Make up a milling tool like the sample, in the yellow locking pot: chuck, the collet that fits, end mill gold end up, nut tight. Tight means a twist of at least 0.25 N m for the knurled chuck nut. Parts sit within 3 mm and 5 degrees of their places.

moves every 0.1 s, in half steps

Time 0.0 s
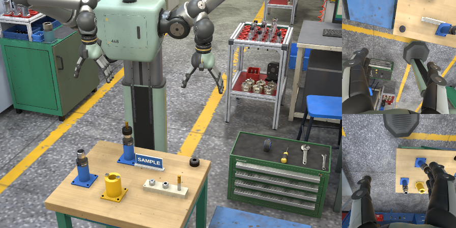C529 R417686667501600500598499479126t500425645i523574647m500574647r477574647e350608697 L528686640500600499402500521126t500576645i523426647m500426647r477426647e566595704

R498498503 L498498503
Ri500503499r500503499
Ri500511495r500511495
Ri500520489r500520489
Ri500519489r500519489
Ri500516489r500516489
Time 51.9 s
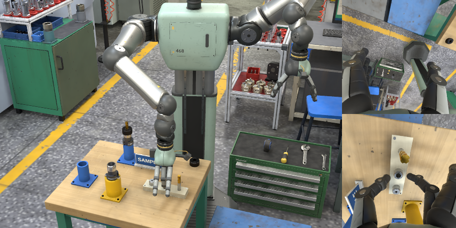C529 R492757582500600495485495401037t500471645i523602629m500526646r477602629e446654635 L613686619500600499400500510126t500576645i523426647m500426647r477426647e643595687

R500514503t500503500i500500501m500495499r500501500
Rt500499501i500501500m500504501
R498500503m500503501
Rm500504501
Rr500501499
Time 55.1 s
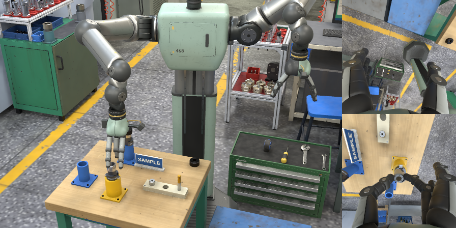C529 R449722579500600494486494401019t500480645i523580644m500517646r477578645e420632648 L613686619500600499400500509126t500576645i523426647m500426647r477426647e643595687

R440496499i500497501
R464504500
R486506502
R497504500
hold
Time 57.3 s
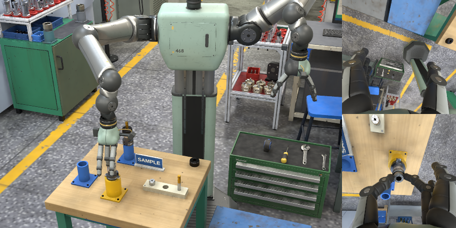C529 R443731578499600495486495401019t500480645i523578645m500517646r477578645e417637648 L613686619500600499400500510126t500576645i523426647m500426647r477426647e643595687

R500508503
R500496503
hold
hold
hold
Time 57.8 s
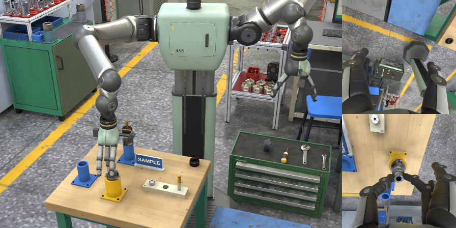C529 R443731578499600495486495401018t500480645i523578645m500517646r477578645e417638648 L613686619500600499400500510126t500576645i523426647m500426647r477426647e643595687

hold
hold
Rt500506498m500491497
Rt500501499m500498499
Rt500499500m500501500
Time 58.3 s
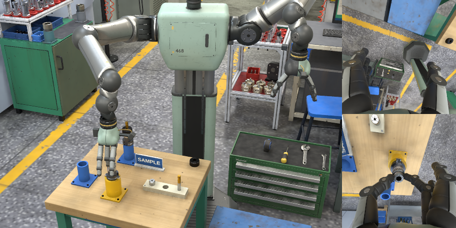C529 R443731578499600494486494401020t500480645i523578645m500517647r477578645e417637648 L613686619500600499400500510126t500576645i523426647m500426647r477426647e643595687

hold
Rt500499500
R500494503t500499500m500501500
R500482503t500496500m500504500
R506472502t500493500i500510495m500507500r500510495
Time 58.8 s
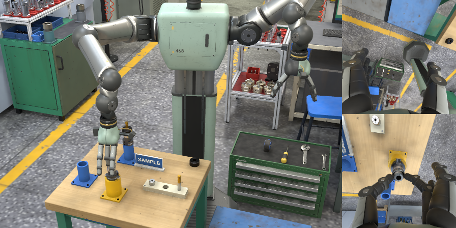C529 R443729578500600494486494401024t500478645i523578645m500520647r477578645e417637648 L613686619500600499400500510126t500576645i523426647m500426647r477426647e643595687

R529474502t500495500i500514492m500505500r500514492
R556482503t500498500i500514492m500503500r500517489e536480482
R586492500i500512492r500513491e552480475
R608498500499500502500i500510493r500511492e566490467
R620506501i500508494r500507494
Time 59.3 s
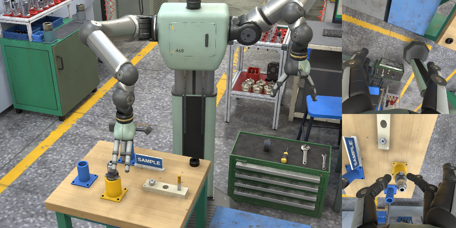C529 R461726578499600494486494401034t500473645i523596634m500525647r477598633e426632644 L613686619500600499400500510126t500576645i523426647m500426647r477426647e643595687

R621512500i500506495
R617518502497500500500r500501499
R617520502
R610524501r500503498e587520476
R600530501498500499500r500504496e586524480
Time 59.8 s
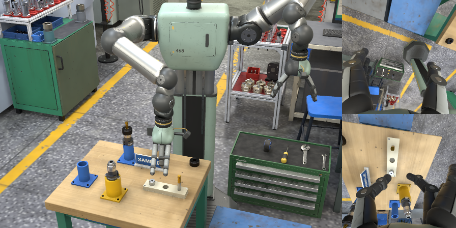C529 R493731577498600493486493401034t500473645i523602629m500525647r477600631e448637636 L613686619500600499400500510126t500576645i523426647m500426647r477426647e643595687

R572532502r500502498e565524487
R542530502
R516520502
R500510503
R498502503
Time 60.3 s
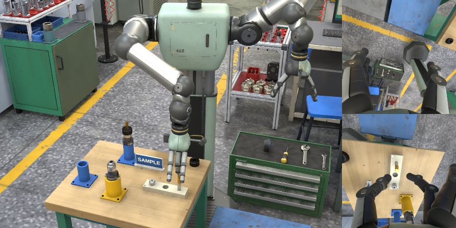C529 R505738577499600493486493401034t500473645i523602629m500525647r477602629e457642634 L613686619500600499400500510126t500576645i523426647m500426647r477426647e643595687

hold
hold
hold
R499522504t500502500m500498500
R498546506t500505500m500495500
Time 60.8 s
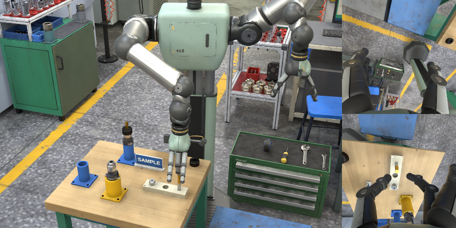C529 R505740577499600493486493401033t500474645i523602629m500524647r477602629e458643634 L613686619500600499400500509126t500576645i523426647m500426647r477426647e643595687

R496558505t500505500
R498556503t500503499i500499501m500495498r500499501
R499536502t500501500i500501500m500498500r500501500
R498514503t500502499m500497499r500499500
R498502503t500505499i500497503m500492498r500498502
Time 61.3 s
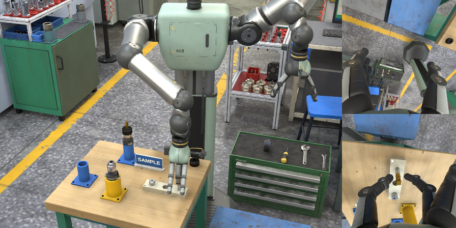C529 R505751577499600493486493401023t500478645i523603629m500519646r477602629e459650633 L613686619500600499400500510126t500576645i523426647m500426647r477426647e643595687

Rt500501500i500499501m500499500r500500499
Ri500501499m500503501r500503497
hold
Rr500503498
hold
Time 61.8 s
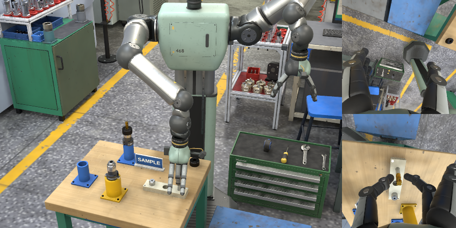C529 R505752578499600493486493401022t500480644i523601630m500519646r477600632e459650633 L613686619500600499400500510126t500576645i523426647m500426647r477426647e643595687

Rt500502500m500497500
Rt500504500m500496500
Rm500496500r500501499
Rt500504500m500496500
Rt500504500m500496500
